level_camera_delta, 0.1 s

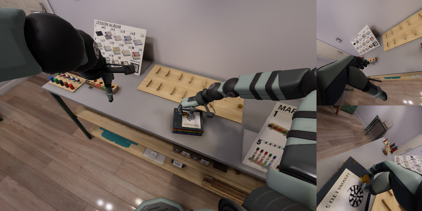R 136 571 414, 0 100 -1, -94 0 33, 20, tips 13 24 104, 20 57 105, 6 56 105, -9 35 49. L -149 305 323, 0 100 0, 21 0 -98, 81, tips 13 10 103, 18 -89 104, 3 -89 105, -11 -90 102. Base. Camera 1457, 0 77 63, 100 0 0

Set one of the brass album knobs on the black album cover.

R481494527500500500485t500508498i499495499m500497499r500501498 L500500500500500500500 B500500500
